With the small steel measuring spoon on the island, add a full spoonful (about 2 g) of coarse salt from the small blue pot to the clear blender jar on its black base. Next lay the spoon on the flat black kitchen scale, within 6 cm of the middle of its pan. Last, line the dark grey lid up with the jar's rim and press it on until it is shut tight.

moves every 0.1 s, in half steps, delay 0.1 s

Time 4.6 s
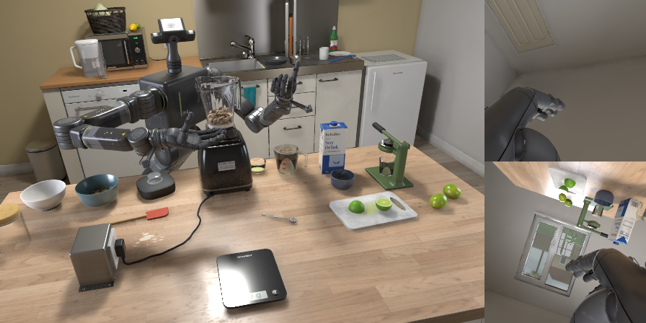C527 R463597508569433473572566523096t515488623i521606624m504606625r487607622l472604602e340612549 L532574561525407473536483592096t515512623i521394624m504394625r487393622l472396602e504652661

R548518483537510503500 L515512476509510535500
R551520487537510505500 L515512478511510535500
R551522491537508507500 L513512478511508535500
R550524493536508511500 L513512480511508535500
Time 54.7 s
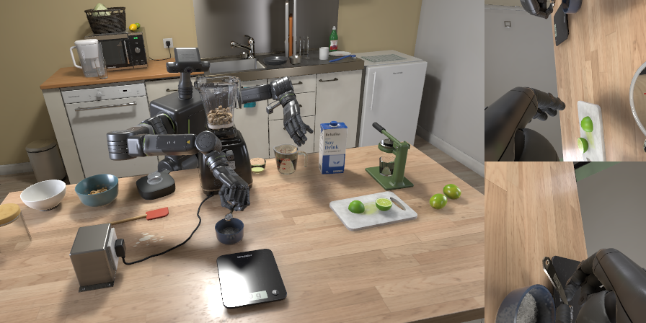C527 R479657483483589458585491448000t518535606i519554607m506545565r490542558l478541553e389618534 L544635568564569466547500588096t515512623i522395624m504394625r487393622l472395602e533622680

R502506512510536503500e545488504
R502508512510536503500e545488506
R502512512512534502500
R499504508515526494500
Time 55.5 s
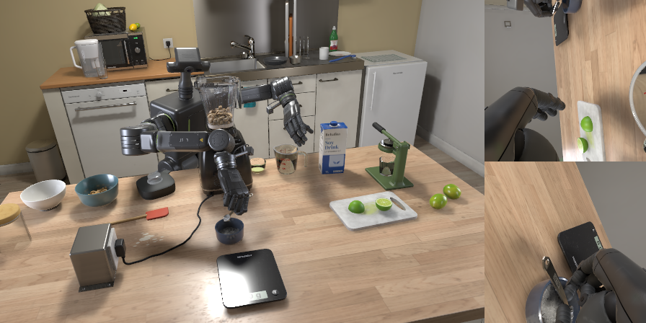C527 R478660487479597489557503418000t518535606i519554607m506545565r490542558l478541553e398616534 L544635568564569466547500588096t515512623i522395624m504394625r487393622l472395602e532622680

R494492497522500471500
R494492497522500471500
R492494497524500468500
R492494497522500469500
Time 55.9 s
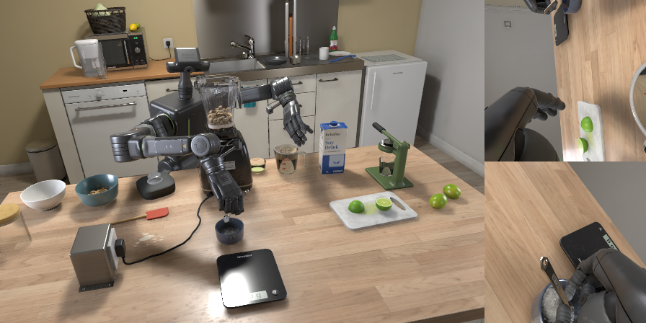C527 R478659486500600506558505419000t518535606i519554607m506545565r490542558l478541553e390621533 L544636568564569466547500588096t515512623i522395624m504394625r487393622l472395602e533622680

R492494497522500471500
R492496497522500471500
R492496497524500470500e476518499
R489496495524500470500e476518501
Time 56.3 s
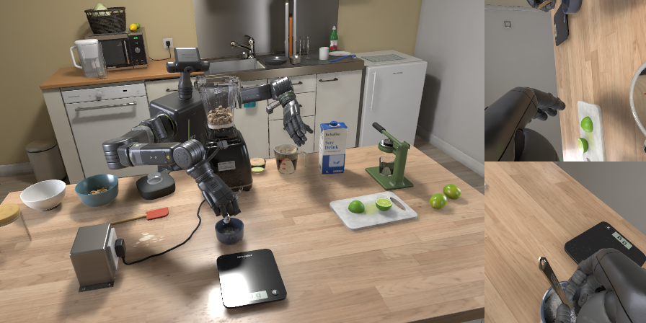C527 R477659486522595523559505419000t518535606i519554607m506545565r490542558l478541553e383626532 L544635568564569466547500588096t515512623i522395624m504394625r487393622l472395602e533622680

R489498495522500469500e478522499
R489500495522500469500
R491500495522500471500
R492500497522500471500
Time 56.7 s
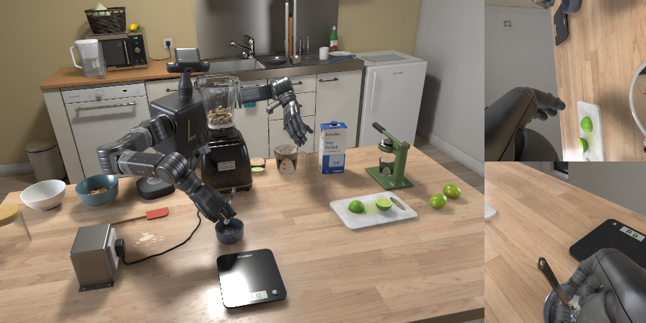C527 R476659485543582539560506421000t518535606i519554607m506545565r490542558l478541553e378631533 L544636568564569466547500588096t515512623i522395624m504394625r487393622l472395602e533622680

R490502497522500471500
R490502497522500471500
R492502497520500473500
R494500497517500477500
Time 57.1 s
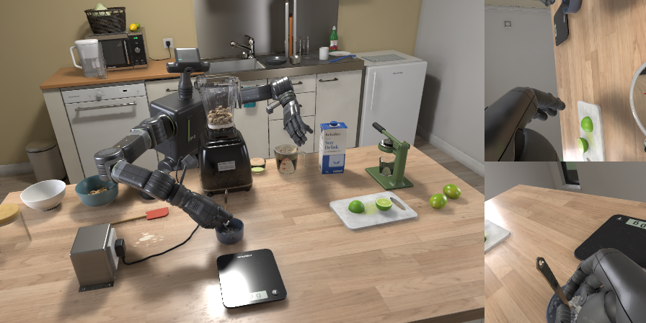C527 R474659484559563551562506422000t518535606i519554607m506545565r490542558l478541553e375636533 L544635568564569466547500588096t515512623i522395624m504394625r487393622l472395602e533622680

R494500499514500482500
hold
R499498504502500498500
hold
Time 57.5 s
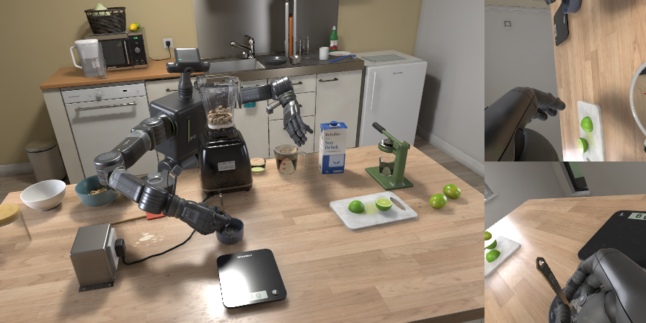C527 R473659483566549557562506422000t518535606i519554607m506545565r490542558l478541553e374639533 L544636568564569466547500588096t515512623i522395624m504394625r487393622l472395602e533622680

hold
hold
hold
hold
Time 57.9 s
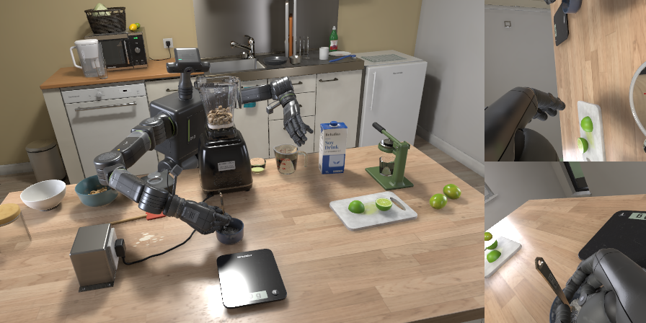C527 R473659483566549557562506422000t518535606i519554607m506545565r490542558l478541553e374639533 L544635568564569466547500588096t515512623i522395624m504394625r487393622l472395602e533622680

R501496504
hold
hold
hold
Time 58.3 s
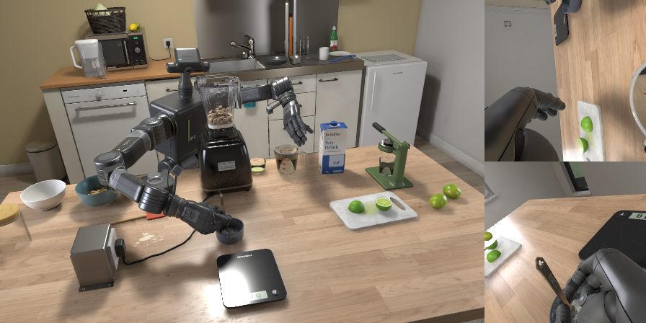C527 R474659483566549557562506422000t518535606i519554607m506545565r490542558l478541553e374639533 L544636568564569466547500588096t515512623i522395624m504394625r487393622l472395602e533622680

hold
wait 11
Rt500504498i500498499
hold
hold
